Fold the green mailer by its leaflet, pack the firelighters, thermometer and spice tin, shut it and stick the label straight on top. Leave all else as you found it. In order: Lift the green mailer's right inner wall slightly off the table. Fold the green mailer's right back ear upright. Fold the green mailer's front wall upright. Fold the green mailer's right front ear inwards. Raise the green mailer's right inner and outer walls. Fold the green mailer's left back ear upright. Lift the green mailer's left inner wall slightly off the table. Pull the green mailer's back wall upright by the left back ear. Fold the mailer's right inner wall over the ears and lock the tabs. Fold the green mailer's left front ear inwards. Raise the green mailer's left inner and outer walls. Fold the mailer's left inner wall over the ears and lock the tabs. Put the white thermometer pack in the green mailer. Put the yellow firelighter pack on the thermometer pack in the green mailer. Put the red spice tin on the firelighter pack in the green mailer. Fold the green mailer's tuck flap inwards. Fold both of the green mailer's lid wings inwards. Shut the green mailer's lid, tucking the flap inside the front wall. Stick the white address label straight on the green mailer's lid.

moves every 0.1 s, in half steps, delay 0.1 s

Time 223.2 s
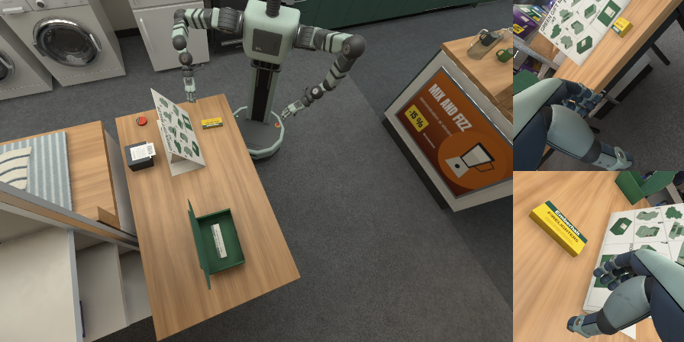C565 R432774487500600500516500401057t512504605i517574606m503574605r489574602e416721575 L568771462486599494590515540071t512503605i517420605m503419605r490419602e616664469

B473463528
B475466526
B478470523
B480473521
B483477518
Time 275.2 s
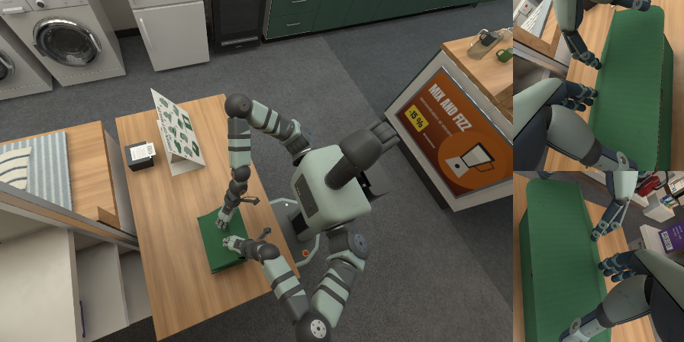C565 R494754307505600508450510414080t513490603i518589604m504590605r489590602e499659379 L503754280508600496593491464080t513510603i518409603m503411605r489410602e551675218

hold
Li500502501
hold
R504502501495500502500t500504502i500492502m500497500r500497500 L504500501502500505500t500491502i500509502m500503500r500503500
R505508504486500509500t500508502i500490502m500494500r500493500 L507506503507498516500t500489502i500512502m500507500r500506500
R506514507476500516500t500510501m500491500r500491500 L512512503510498523500m500510500r500509500
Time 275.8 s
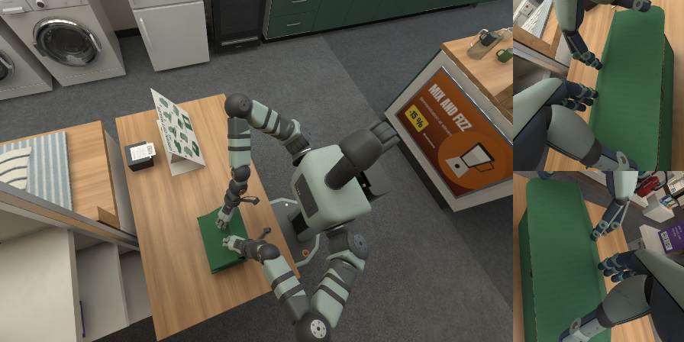C565 R494754307504600507449508414080t513491604i518587604m504589605r489590602e499660380 L503754280507600496593492464080t513508603i518411604m503411605r489411602e552675218

R510514508472500517500t500504500i500495500m500490500r500490500 L514514501512498529500t500494500i500506500m500506500r500510500
R509516510472498517500t500503500i500496500m500495500r500495500 L513516499513498531500i500506500m500505500r500505500
R505516509472496517500t500504500m500495500r500496500 L511514500513498531500t500499500i500502500m500501500r500505500
R501516507472496517500 L505512498513500531500t500495501i500503501m500502500
R497516507472496517500t500502500i500501500m499500500r500498500e500614586 L500512494513504531500
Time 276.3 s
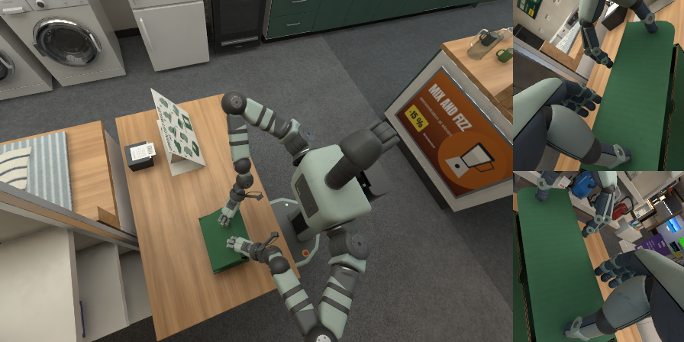C565 R495757308491598483451481415066t513499605i518577606m504578605r489578602e495673393 L505757281482598507592519466064t513498604i518421605m503421605r489422602e561688208

R493516506473492515500t500504501i500498500m499500500r500495500e512614584 L497512490512508529500t500493500i500505500m500504500r500504500
R489514506474488516500t500508501i500494500m500498500r500499500 L494510487510512528500t500495500i500505500
R485510505475482514500t500509500m500497500r500501500 L492508488509518525500
R484510502479476509500t500506500i500496500r500497500 L489506489509524521500t500496499i500504500m500503500r500503500
R486508499484472507500i500497500m500498500r500494500 L488504493507528516500r500503500
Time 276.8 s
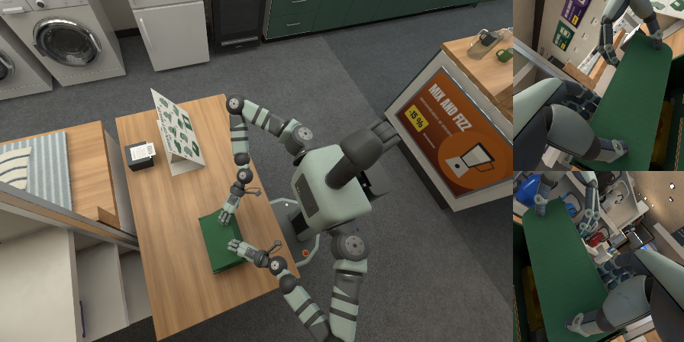C565 R492760309481588457464453419056t514505605i518574605m503575605r489575602e498698413 L503760278459589521579546460052t514490605i518426606m503425605r489428602e581708201

R489510496490470504500t499504500i500495500m500497500r500493500 L489506496505528509500t499496499i500504500m500503500r500504500
R495514496497472503500t499504500 L494512498503524503500t499495500i500505500m500504500r500504500e503504499
R503522497505480498500t498503500i500496500r500497500 L501520503497516497500t499497500r500504500
R509528499512492496500t498501500i500497500 L508526507493506491500r500503500
R513530501514504497500t498500500i500498500 L510528508492498488500t498500500i500502500
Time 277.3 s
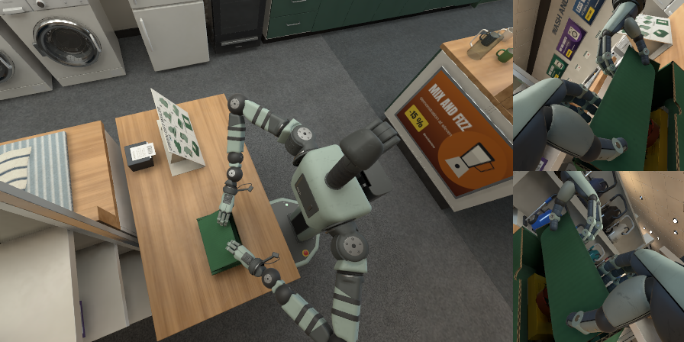C565 R491763308489586450481449416052t515507605i517572605m503572605r489568602e498699413 L502763278460586531569551448046t514488605i517429605m503430605r490433602e581708200

R513530501514512497500t498499499i500499500 L510530506491488490500
R512532503514518497500m500501500 L510530506491480490500t498500500
R508528501512518496500t498499500i501499500 L507526503491480490500t498500500i501500500
R504516501507512499500 L504514501t498499500i500501500m500501500r500501500
Rt499499500i500499500 Lr500502500
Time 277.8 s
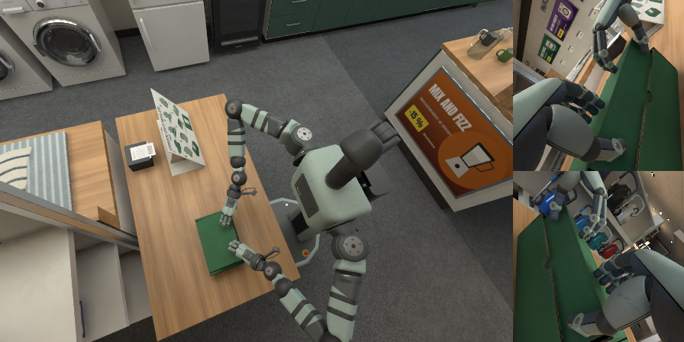C565 R493771309487592462471460413054t513505605i518572605m503572605r490567602e495700409 L504771279466592521579540453046t514489605i518431605m503430605r490434602e577710202

L502498501500500500500
hold
R503498499505500498500i500499500r500501500 L501498503498500495500t499500500i500499500m500499500r500499500
R502498494518500492500t500498500i500502501m500503500r500505500 L500498504491498484500t499504500i500496500m500496500r500494500
R504496491528502490500t500495500i500505501m500506500r500511500 L500498504486496475500t500509500i500491500m500491500r500487500
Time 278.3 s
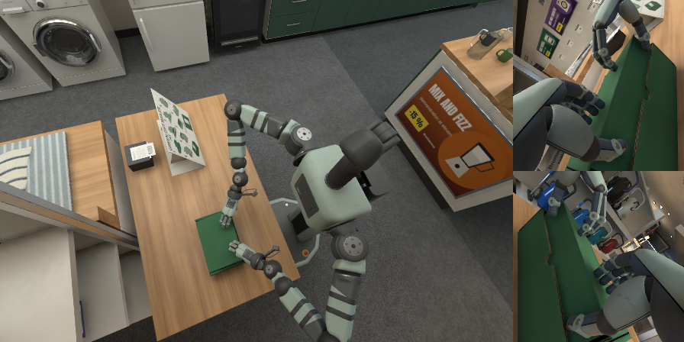C565 R493772309487593464468462413055t513504605i518573605m503572605r490567602e495700408 L504772279468593519580537453046t513489605i517431605m503431605r490436602e576710202

R504496491531502487500t500494500i500507500m500507500r500512500 L501498503484496470500t500511500i500490500m500490500r500485500
R505496493531504487500 L502498501484494470500
R506496496530506488500i500503500 L504498500485494473500
R508502501525508491500i500502500e493462441 L509502499487492478500
R512512509515512495500 L517510496492486488500
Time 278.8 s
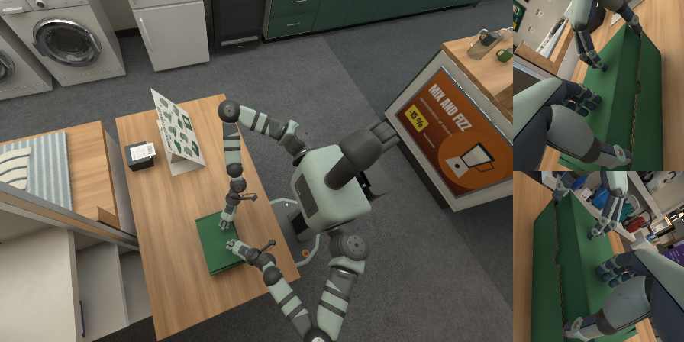C565 R494771308497600492463492407069t513498605i517581605m503580605r489580602e491682389 L505772279493600505588508454068t513501605i517420605m503420605r489420602e559697208

R516520515505510498500 L520518497495488496500
R516526513503502499500 L522524504499498497500e499522497
R514524508503494499500i501499500 L517522507499506497500
R509514504i500498500 L507512503
Rm501497500
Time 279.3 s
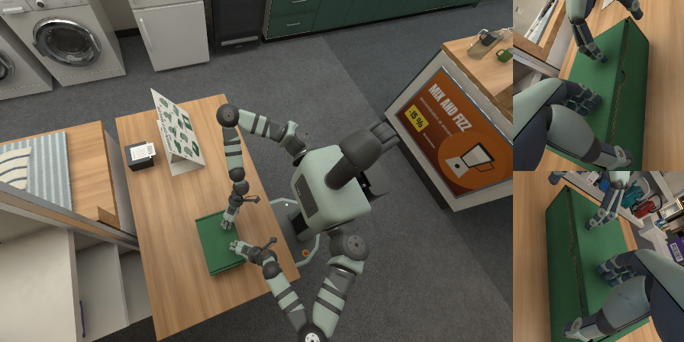C565 R497776310499600497460497408071t513498605i518581605m503582605r489580602e490685388 L509776279497600501590503457069t513501605i517420605m503420605r489420602e558699208

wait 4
Rm501497501
L502498501
hold
hold
hold
R504504501m500497500 L502502501
R504510501 L502508501
R502514501 L502510501
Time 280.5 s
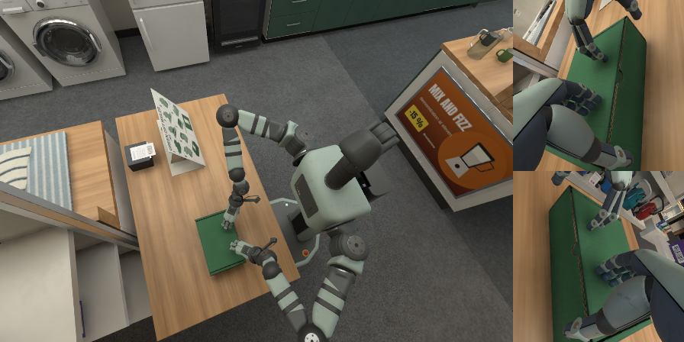C565 R498777310499600497461497408069t513498605i517580605m504580605r489580602e489685388 L509777279497600501590503457069t513501605i517420605m503420605r489420602e558700208

R501514503 L502510501
R501512503 L502510501
Rm500499501
R501498503 L502498501
Rm500500501
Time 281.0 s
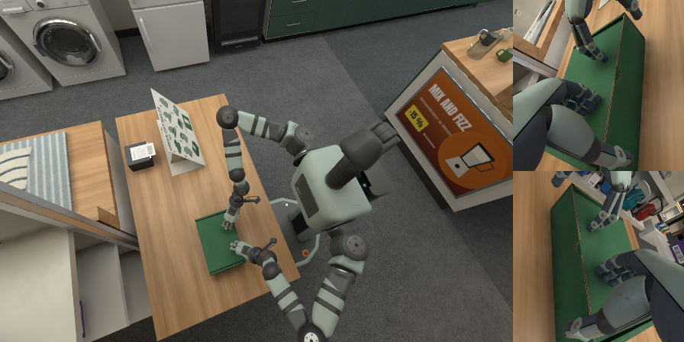C565 R498779310498600496461496408069t513498605i517580605m503579604r489580602e489687388 L509779279497600501590504457069t513501605i517420605m503420605r489420602e559701208

Rm500499501
hold
Rm500501501
R502502501500500500500
R500484500t500503500i500497500m500497500r500498500 L502488501t500499500i500503500m500503500r500502500
R500444500t500506500i500494500m500494500r500494500 L500458500t500495500i500506500m500507500r500506500
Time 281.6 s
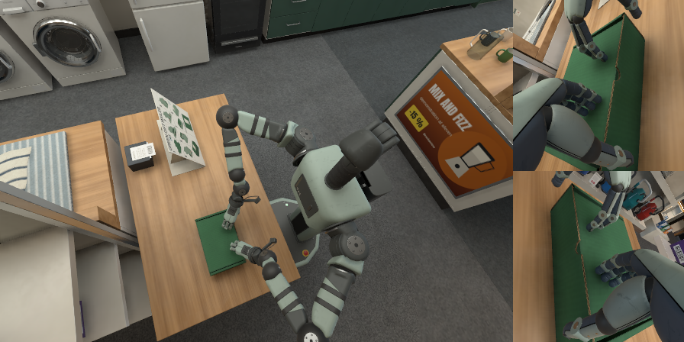C565 R498778310499600497461497408068t513498605i517580605m503579606r489580602e490685388 L509778279497600501590503457069t513501605i517420605m503420605r489420602e558700208

R500422500t500509500i500491500m500491499r500491500 L496438490505494498500t500492500i500509500m500510500r500509500
R504448501t500510500i500490500m500490500r500490500 L487446469518480492500t500490500i500510500m500511500r500510500
Rt500511500i500489500m500489500r500489500 L478464446530466488500t500490500i500511500m500507500r500510500
Rt500511500i500489500m500489500r500489500 L470482430538458485500t500491500i500505500m500505500r500505500
Rt500510500i500489500r500489500 L465492421542454482500t500498500i500504500m500504500r500504500
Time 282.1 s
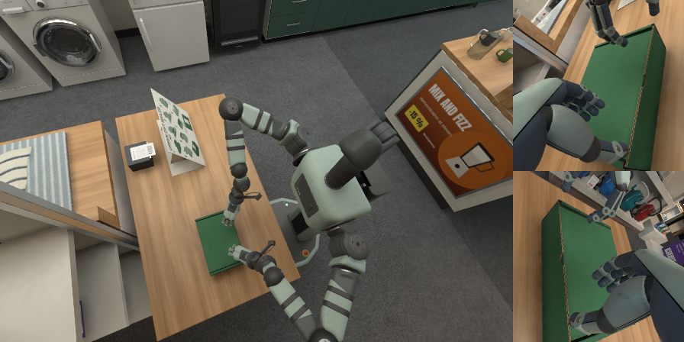C565 R498767310499600497461497408044t513510605i517567605m503566606r489568602e492676389 L507767273501599513595503469046t513491605i517432605m503432605r490432602e566694205

Rt500509500i500495500m500495500r500495500 L465496421542452482500t500497500
Rt500503500i500496500m500496500r500495500 L467496422542450482500t500496499i500505500
Rt500504500 L468498425542452482500t500500499i500501500
Rt500504499i500496499r500498500 L468498423543452485500t500499500
Rt500501500i500499500 L470498423541452484500
